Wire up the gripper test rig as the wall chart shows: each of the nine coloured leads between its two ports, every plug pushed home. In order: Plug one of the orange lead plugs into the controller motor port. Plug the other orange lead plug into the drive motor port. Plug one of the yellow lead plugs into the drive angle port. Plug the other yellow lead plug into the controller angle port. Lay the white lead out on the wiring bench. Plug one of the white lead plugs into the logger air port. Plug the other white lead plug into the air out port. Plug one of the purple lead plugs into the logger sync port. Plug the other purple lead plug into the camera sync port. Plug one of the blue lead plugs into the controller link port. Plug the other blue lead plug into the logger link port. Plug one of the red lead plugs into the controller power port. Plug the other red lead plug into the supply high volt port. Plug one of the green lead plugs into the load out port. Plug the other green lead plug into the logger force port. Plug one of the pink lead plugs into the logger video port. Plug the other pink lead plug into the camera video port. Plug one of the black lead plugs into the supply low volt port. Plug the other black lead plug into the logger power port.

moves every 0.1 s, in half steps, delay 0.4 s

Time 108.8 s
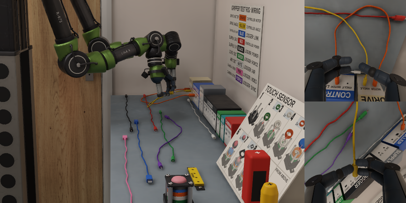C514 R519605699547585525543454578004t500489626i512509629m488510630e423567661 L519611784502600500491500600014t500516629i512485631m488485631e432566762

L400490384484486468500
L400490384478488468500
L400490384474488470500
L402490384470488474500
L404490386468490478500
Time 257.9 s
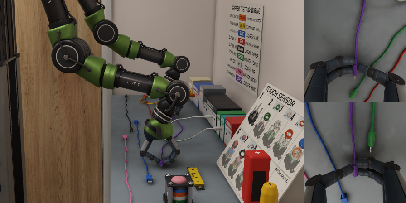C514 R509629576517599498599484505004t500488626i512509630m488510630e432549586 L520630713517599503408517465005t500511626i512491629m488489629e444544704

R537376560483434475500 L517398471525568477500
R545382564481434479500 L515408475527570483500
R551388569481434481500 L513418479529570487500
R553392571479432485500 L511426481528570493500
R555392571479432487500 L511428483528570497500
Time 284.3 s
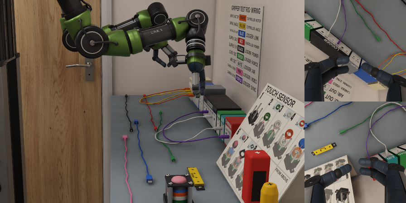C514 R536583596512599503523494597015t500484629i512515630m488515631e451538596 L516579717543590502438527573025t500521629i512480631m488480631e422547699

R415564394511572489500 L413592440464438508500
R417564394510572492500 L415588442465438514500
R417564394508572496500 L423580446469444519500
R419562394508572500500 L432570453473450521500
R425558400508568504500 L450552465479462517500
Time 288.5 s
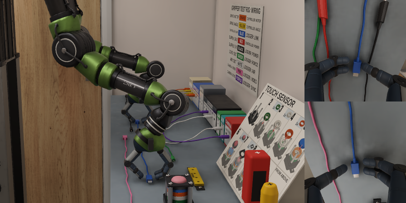C514 R499633549500600500599500510032t500475629i512524631m488524631e442542577 L486633693501600500401501490025t500521629i512480631m488480631e423546697

Lt500502503
hold
Rt500502502i500496500m500496500 Lt500499503i500504501m500504501
R500510502t500503501i500495500m500495500 Lt500497502m500505500
Li500505500
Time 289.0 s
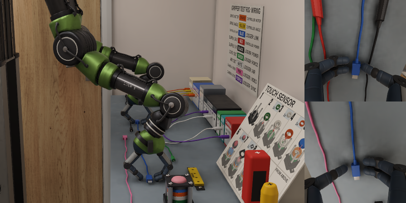C514 R499634549500600500600500510031t500476628i512524630m488524630e443541576 L486634693500600500400500491024t500520628i512480630m488480630e424546697

Rt500503501i500495500m500495500 L502512500t500497501i500505500m500505500
Rt500503502i500496501m500495501 Lt500497501i500505500m500505500
Ri500496501 Lt500497502i500505501
Rt500503502i500496501m500495501 Lt500503502i500504500m500499500
Rt500503502i500495500m500495500 Lt500500501i500501500m500501500
Ri500495500m500495500 Lt500495498i500504498m500505498
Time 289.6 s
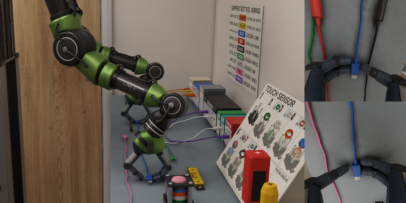C514 R498634549500600500600500510023t500478628i512518630m488518630e443541576 L486634693500600500400500491015t500517628i512485630m488485630e424546697

Rt500498502i500495500m500499500 Lt500491495i500506496m500508496
Rt500498501i500500501 Lt500490495i500507496m500509496
Rt500503499i500498498m500497498
Rt500508497i500495497m500494497
Rt500512495i500493496m500491496
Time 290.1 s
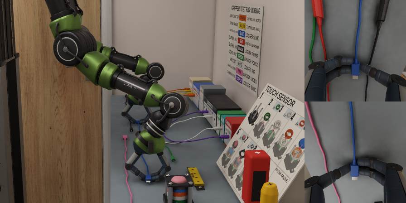C514 R499634549500600500600500510013t500482628i512512631m488513631e443542576 L486635693501600500400501491011t500516627i512488630m488487630e424546697

Rt500510496
Ri500493497
hold
hold
L498506500
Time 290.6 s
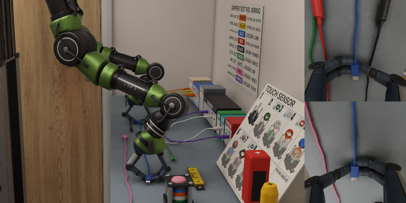C514 R499635549500600500599500510010t500484627i512510629m488512629e443542576 L486635693501600500400501491009t500515626i512489628m488487629e424546697

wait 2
R498504502 L498504500500500498500
R498500502 L496498500500500492500
R498492502500500498500 L496490500499502484500
R498482504498498494500 L496478500499504476500
R500462508496492490500 L498456494500510468500t500493498i500506498m500507497
R499440516495484484500t500506498i500495498m500493497 L503434488500520462500t500495499i500505499m500506498
R505416524491472478500 L509410478502532460500i500505498
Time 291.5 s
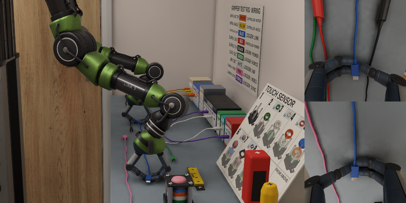C514 R499635549500600500600500510009t500484627i512510629m488511630e443542577 L486635693503600500400503491009t500514626i512489629m488487629e423546697

R506398534489460473500i500494497 L515392471504542458500t500494497i500506497m500507497
R514384547487452471500t500508496i500493497m500492496 L526382467506550460500t500493497
R517380557487448471500t500510495i500492496m500491495 L536382468510556462500t500492496i500507496m500508496
R523382571487446473500m500490495 L549386474514560469500t500491495i500508496m500509495
R526388581489448475500 L559392479519562473500t500490495m500510495
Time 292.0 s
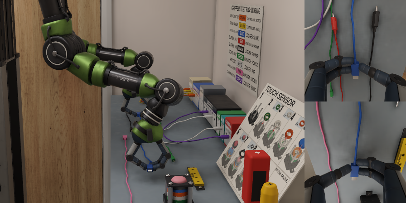C514 R500625551510599497598491520010t500484628i512510630m488512631e434545580 L488624691525597498403525503010t500515627i512489630m488487630e408548698

R531396594491450476500 L573398484523564479500t500492496i500507497m500509496
R535404604495454478500 L581402488527564481500t500494497i500505497m500507497
R535408610495454478500 L587404490529566485500
R535410612497456480500 L588404492531566489500i500506497
R535410612497456480500 L589402490532566494500
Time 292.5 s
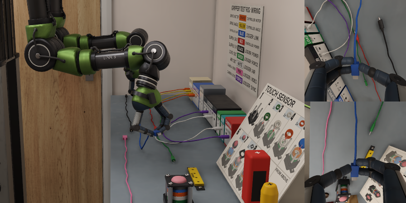C514 R505602564529595496582477553009t500485628i512510630m488512631e418548587 L497601685545589492421544542009t500514627i512489630m488487630e401548699

R535410612497456480500 L587404490534564500500t500493497m500508496
R535410612497456478500 L584406492536564506500t500492496i500507496m500509496
R535410610497456478500 L582410492533562512500t500491495i500508496m500510495
R537410612497456480500 L576416492531558516500t500490495
R535412610497456482500t500507497i500494497m500492497 L568424493529552517500
